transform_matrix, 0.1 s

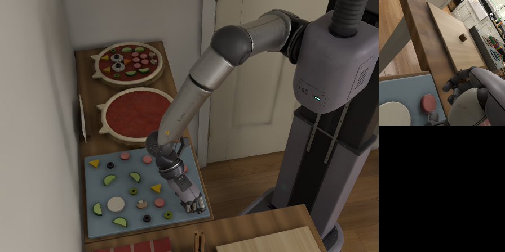R 495 -64 30, 0 0 -100, 0 100 0, 23, tips 13 15 90, 13 64 92, 5 37 62, -8 34 56. Base. Camera 929 390 987, -48 -50 -72, -73 68 1
matrix: -1.000 -0.003 -0.001 0.495 -0.003 1.000 0.003 -0.064 0.001 0.003 -1.000 0.030; gripper: 0.023; thumb: 0.013 0.015 0.090; index: 0.013 0.064 0.092; middle: 0.005 0.037 0.062; ring: -0.008 0.034 0.056
base: 0.000 0.000 0.000

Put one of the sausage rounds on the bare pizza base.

matrix: -1.000 -0.002 -0.001 0.493 -0.002 1.000 0.002 -0.065 0.001 0.002 -1.000 0.022; index: 0.013 0.065 0.091; middle: 0.005 0.037 0.063; ring: -0.009 0.034 0.055
